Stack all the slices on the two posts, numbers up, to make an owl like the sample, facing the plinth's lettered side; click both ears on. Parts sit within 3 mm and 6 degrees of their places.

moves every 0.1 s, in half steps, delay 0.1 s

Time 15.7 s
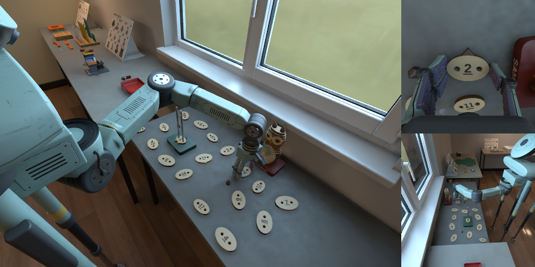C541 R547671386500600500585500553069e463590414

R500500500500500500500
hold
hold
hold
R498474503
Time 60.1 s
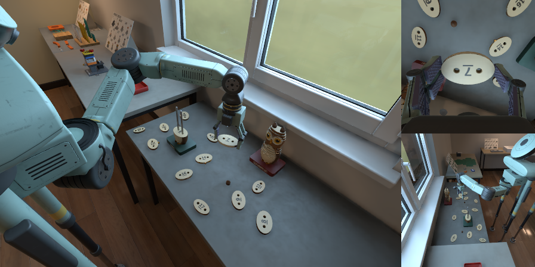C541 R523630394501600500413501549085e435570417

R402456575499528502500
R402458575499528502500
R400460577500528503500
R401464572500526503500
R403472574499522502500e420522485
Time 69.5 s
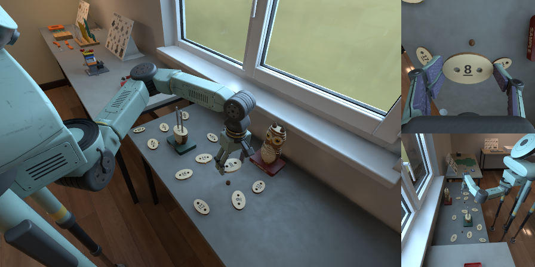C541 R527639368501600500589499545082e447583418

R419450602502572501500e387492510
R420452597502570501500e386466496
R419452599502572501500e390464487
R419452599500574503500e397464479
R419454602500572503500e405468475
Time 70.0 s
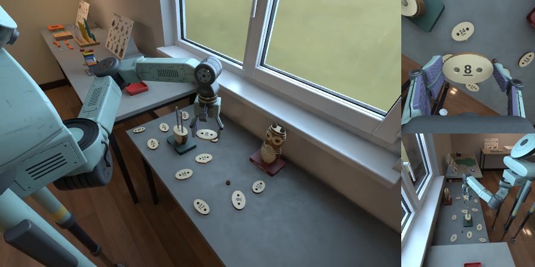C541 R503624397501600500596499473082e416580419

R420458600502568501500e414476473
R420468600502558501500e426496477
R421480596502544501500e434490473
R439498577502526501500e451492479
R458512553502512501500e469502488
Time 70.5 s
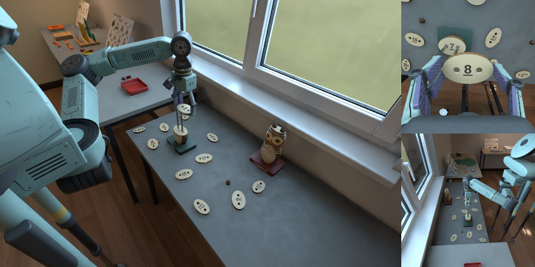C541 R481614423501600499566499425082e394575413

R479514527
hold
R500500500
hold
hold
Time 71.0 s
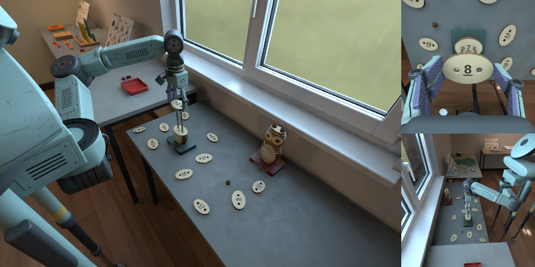C541 R475616431500600500562500421082e389576411

hold
R500510497
R500520497
R500524497
R498524499
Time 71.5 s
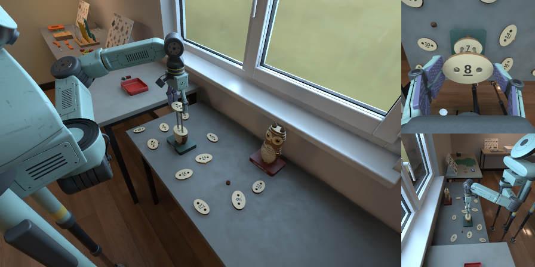C541 R475619430500600500562500422082e389577411

R498532499505500494500
R500546500510500487500
R497562500517500478500
R497574498523500467500
R497576498527500463500
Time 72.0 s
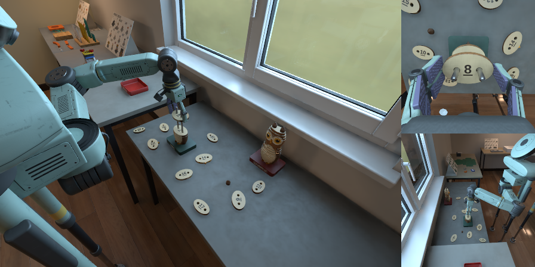C541 R475632430512599510562500422082e382584409

R497576498526500464500
R497564498521500473500
R498548499514500483510
R500528497506500492509
hold
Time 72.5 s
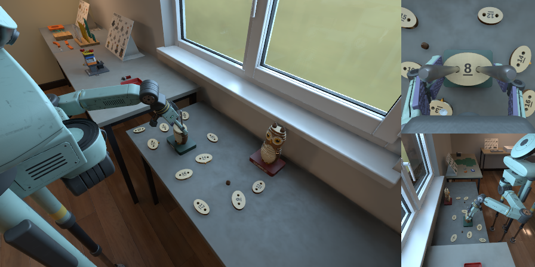C541 R474648429537588529562500422086e364605398

hold
R499500502
hold
hold
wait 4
R498502499
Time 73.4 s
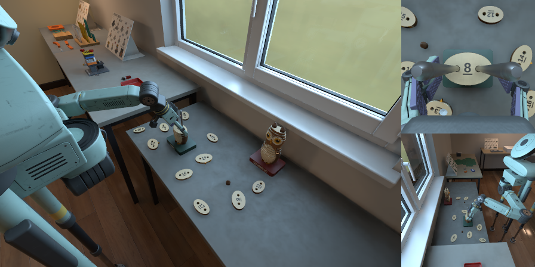C541 R474648429537588529562500422091e363606398

hold
hold
hold
R502466501495500506505
R500430503488500516500
R502400504476500530500
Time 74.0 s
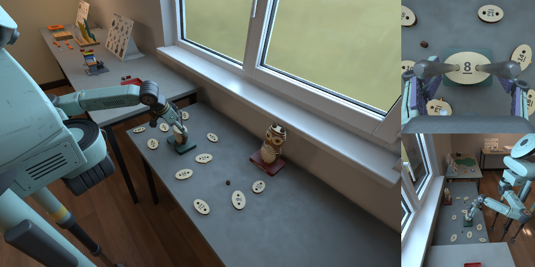C541 R474646429535589528562500422092e364603399

R505382504468500541500
R508370499466502542500
R516374490470498538500
R539416457481486523500
R563466425493468509497
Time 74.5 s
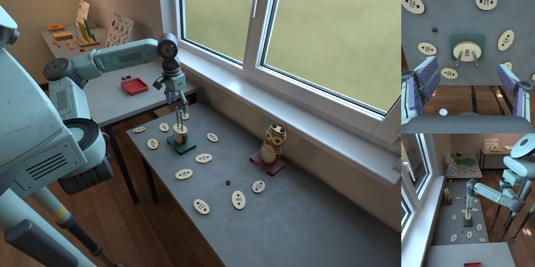C541 R476615429504600503563499422096e387575409

R572508409499444502500
R571536408500424500500e555476508
R569550410498412499500e563502520
R570554415498410499500e571518526
R569556417500410497500e578528527
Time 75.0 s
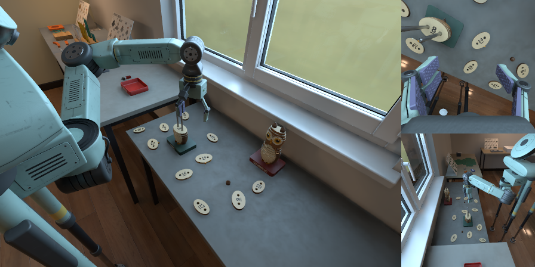C541 R494617407499600500594501467093e405566413

R567558416500410497500e581524521
R566556417498412499500e587524516
R567558416498410499500e595514506
R567558416498410499500e597522503
R567558416500410497500e603522495
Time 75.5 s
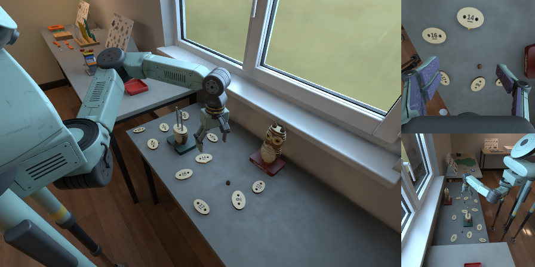C541 R512632384499600500587501548093e428571417

R566560417500410497500e601510486
R565562416498412499500e602502474
R564564420498422499500e602508469
R561568426501434498500
R544564445501460498500
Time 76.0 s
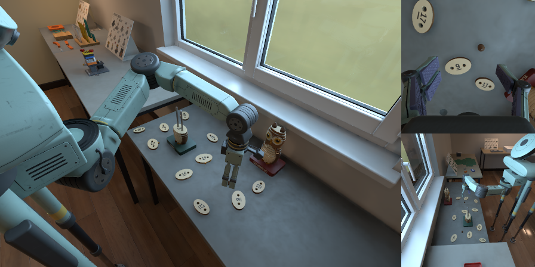C541 R530649362499600500525501597093e457574412

R526552467500484497500
R513528487
hold
R501500498498500499500
hold
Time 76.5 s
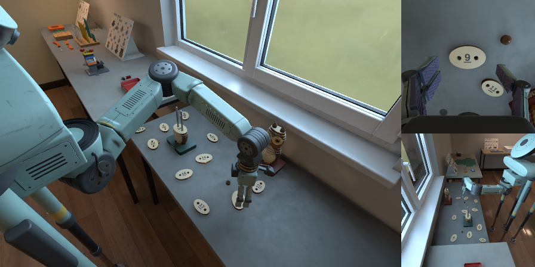C541 R537659353500600500506500600093e468578408

R500506500
R497530500
R496554499
R498558499
R501546498500500500479
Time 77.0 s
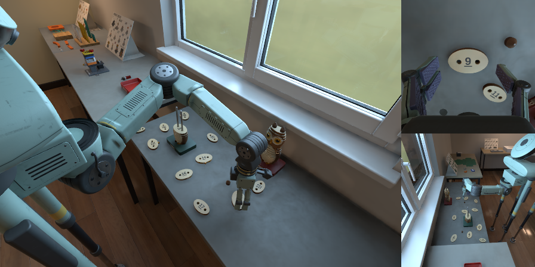C541 R536666353500600500506500600093e469581409

R500526500
hold
hold
hold
hold
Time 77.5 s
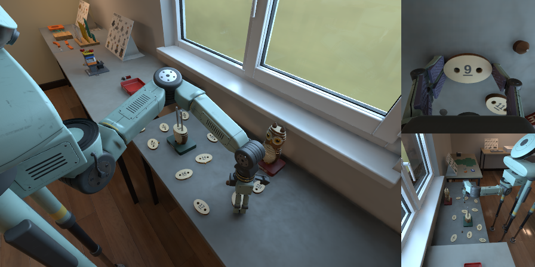C541 R536672353500600500506500600078e470584409

R500500500500500500492
hold
hold
hold
hold
R498472503
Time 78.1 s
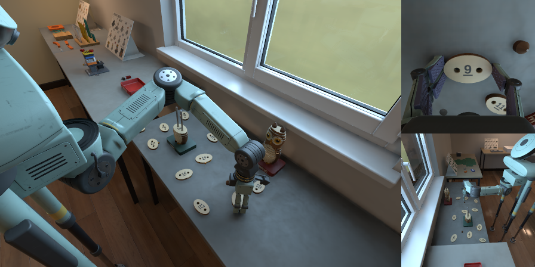C541 R536672353500600500506500600078e470584409

R491442511500506500500
R477418533500524500500
R460410553500546500500
R449416567500566500500
R439424577502580501500
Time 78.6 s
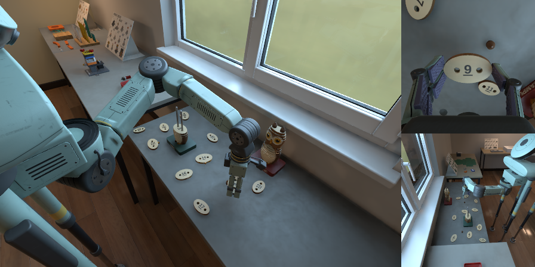C541 R530654361501600500530500595078e460576412

R435434581500586503500
R435440584500588503500
R433442587502588501500
R431442586502588501500
R431442590502590501500
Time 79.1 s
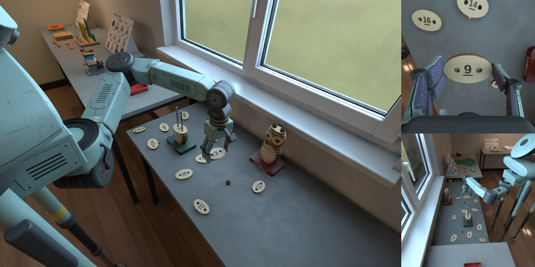C541 R512636383501600500590499544078e431575418

R433444587500586503500
R432444589500588503500
R432446589502588501500e423498487
R431450590502588501500e425472476
R428452591502586501500e427472473
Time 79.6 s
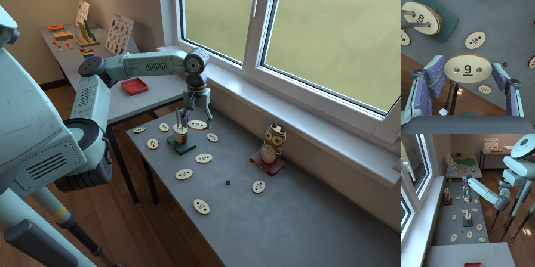C541 R494621407501600500593499464078e408579418

R429464592500574500500e436478472
R430478590502560501500e445496479
R443498572502536501500e459512488
R461514548502516501500
R483514525
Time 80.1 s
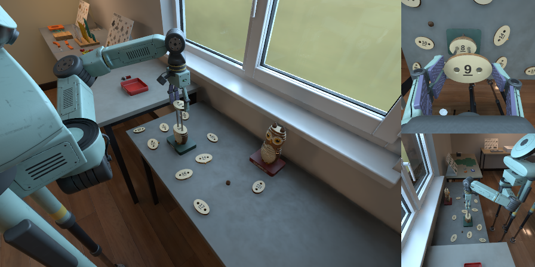C541 R477615429501600499563499422078e391576412

hold
R500500500
hold
R500502500
R500510497
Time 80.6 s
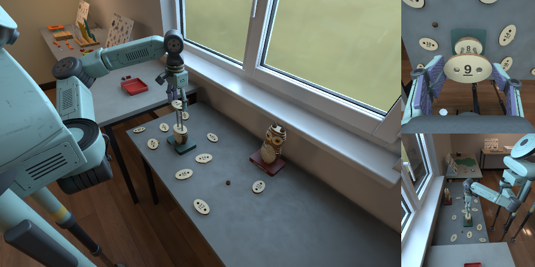C541 R475616431500600500562500421078e390577412

R501518496
R500520497500502500500
R500522500
R500530500502500497500
R501542498507500491500
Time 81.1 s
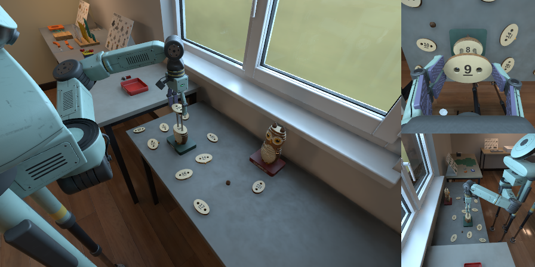C541 R475621430500600500561500421078e389580412

R498556499513500480500
R496568499521500471500
R497574498525500466500
R497572498526500467500
R498560499520500472500
